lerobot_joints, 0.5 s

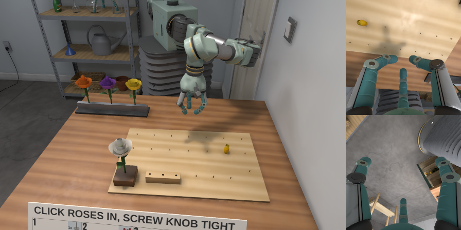R joints -1 136 8 108 -73 97 78, 348 -399 343, 0 0 -100, 0 100 0, 142, tips 0 -82 147, 71 41 147, -71 41 147. L joints 98 115 -80 105 -136 132 -43, 181 637 171, 5 -1 -100, 96 27 5, 30, tips 0 23 146, 20 -12 146, -20 -12 146. Torso joints 312. Base. Camera 492 1307 672, -28 -76 -58, -94 34 0
{"right_j1.pos": -1.2, "right_j2.pos": 136.4, "right_j3.pos": 7.5, "right_j4.pos": 107.9, "right_j5.pos": -73.4, "right_j6.pos": 97.1, "right_j7.pos": 78.3, "right_grip.pos": 100, "right_thumb_x.pos": 0.0, "right_thumb_y.pos": -81.8, "right_thumb_z.pos": 146.7, "right_index_x.pos": 70.7, "right_index_y.pos": 40.8, "right_index_z.pos": 146.7, "right_middle_x.pos": -70.7, "right_middle_y.pos": 40.8, "right_middle_z.pos": 146.7, "left_j1.pos": 97.8, "left_j2.pos": 115.2, "left_j3.pos": -79.9, "left_j4.pos": 104.8, "left_j5.pos": -136.1, "left_j6.pos": 131.8, "left_j7.pos": -42.7, "left_grip.pos": 21, "left_thumb_x.pos": 0.0, "left_thumb_y.pos": 22.9, "left_thumb_z.pos": 146.3, "left_index_x.pos": 20.3, "left_index_y.pos": -11.5, "left_index_z.pos": 146.1, "left_middle_x.pos": -19.6, "left_middle_y.pos": -11.8, "left_middle_z.pos": 146.2, "t1.pos": 311.6, "forward.pos": 0.0, "left.pos": 0.0, "turn_left.pos": 0.0}

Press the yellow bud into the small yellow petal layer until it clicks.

{"right_j1.pos": -1.5, "right_j2.pos": 136.0, "right_j3.pos": 7.5, "right_j4.pos": 108.6, "right_j5.pos": -73.7, "right_j6.pos": 96.3, "right_j7.pos": 79.1, "right_grip.pos": 100, "right_thumb_x.pos": 0.0, "right_thumb_y.pos": -81.8, "right_thumb_z.pos": 146.7, "right_index_x.pos": 70.7, "right_index_y.pos": 40.8, "right_index_z.pos": 146.8, "right_middle_x.pos": -70.7, "right_middle_y.pos": 40.8, "right_middle_z.pos": 146.8, "left_j1.pos": 100.0, "left_j2.pos": 121.8, "left_j3.pos": -88.7, "left_j4.pos": 84.9, "left_j5.pos": -134.7, "left_j6.pos": 119.3, "left_j7.pos": -58.5, "left_grip.pos": 21, "left_thumb_x.pos": 0.0, "left_thumb_y.pos": 22.8, "left_thumb_z.pos": 146.3, "left_index_x.pos": 20.8, "left_index_y.pos": -11.6, "left_index_z.pos": 146.1, "left_middle_x.pos": -19.5, "left_middle_y.pos": -11.8, "left_middle_z.pos": 146.3, "t1.pos": 316.7, "forward.pos": 0.0, "left.pos": 0.0, "turn_left.pos": 0.0}
